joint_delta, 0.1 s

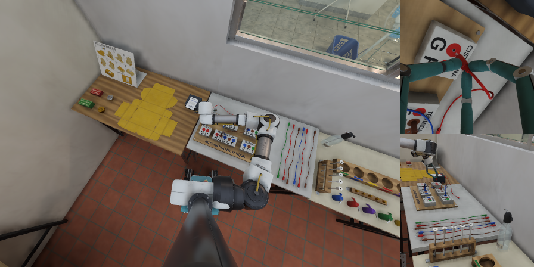R joints 81 25 -103 109 50 -85 109, 622 -36 111, 43 -14 -89, 85 -28 45, 7, tips 0 -15 200, 7 4 200, -6 3 199. Torso joints 411. Base. Camera 44 -1 1108, 36 3 -93, 8 -100 0

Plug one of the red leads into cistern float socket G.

R497501499500496503500493t500507498i497493498m502498499 B500500500
